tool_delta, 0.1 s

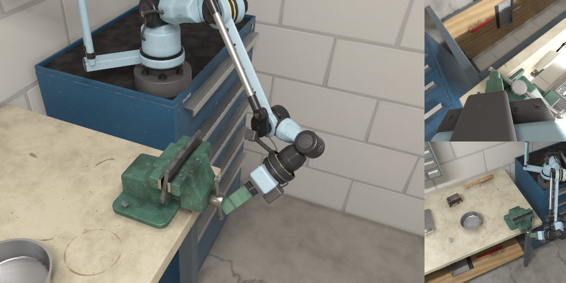R 50 633 595, -72 69 -13, -34 -50 -79, 0. Camera 639, 2 61 79, 100 -3 0

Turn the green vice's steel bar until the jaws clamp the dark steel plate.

R516541524501501500500
